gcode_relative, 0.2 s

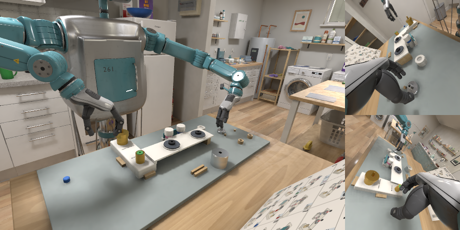R 402 -216 159, 1 2 -100, 57 82 2, 54, tips 15 12 124, 23 82 125, 7 82 125. L 511 317 67, 0 -2 -100, -17 98 -2, 52, tips 15 -13 125, 24 -81 125, 6 -81 126. Base. Camera 898 -439 436, -63 67 -39, 71 70 5

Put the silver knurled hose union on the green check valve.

T1 G91 G1 X18.9 Y-27.1 Z-6.0 A0.3 B-0.2 C-3.1 S54.4
T2 G91 G1 X0.0 Y0.0 Z0.0 A0.0 B0.0 C0.0 S52.9
